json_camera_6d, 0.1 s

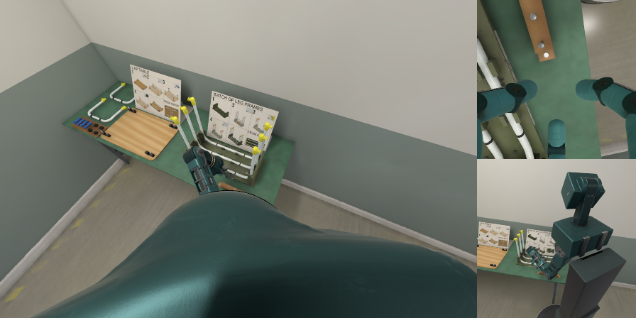R -125 89 836, -7 52 85, -92 29 -25, 43, tips 0 -30 152, 26 15 152, -26 15 152. Base. Camera 899, 0 -49 -87
{"arm": {"position": [-0.125, 0.089, 0.836], "rotation": [0.375, 0.805, -0.459, -0.924, 0.286, -0.252], "gripper": 0.043, "thumb": [0.000, -0.030, 0.152], "index": [0.026, 0.015, 0.152], "middle": [-0.026, 0.015, 0.152]}, "base": [0.000, 0.000, 0.000]}

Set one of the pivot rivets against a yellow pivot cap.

{"arm": {"position": [-0.086, 0.110, 0.850], "rotation": [0.217, 0.845, -0.488, -0.976, 0.174, -0.132], "gripper": 0.043, "thumb": [0.000, -0.030, 0.152], "index": [0.026, 0.015, 0.152], "middle": [-0.026, 0.016, 0.152]}, "base": [0.000, 0.000, 0.000]}
